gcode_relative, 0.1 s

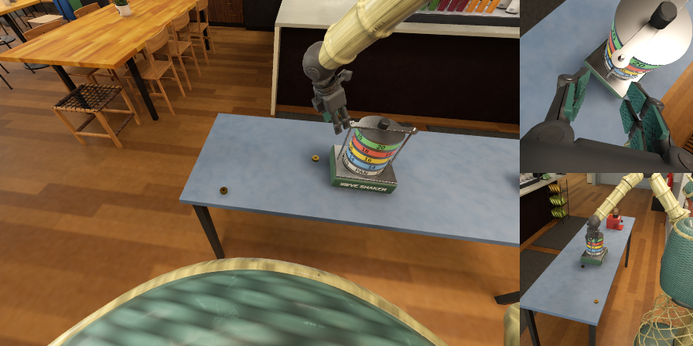R 746 -108 267, 25 -40 -88, -85 -53 -1, 56. Base. Camera 125 15 701, 62 13 -77, 21 -98 0

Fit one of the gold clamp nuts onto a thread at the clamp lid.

G91 G1 X8.8 Y11.0 Z-18.4 A2.7 B1.6 C-2.4 S55.8
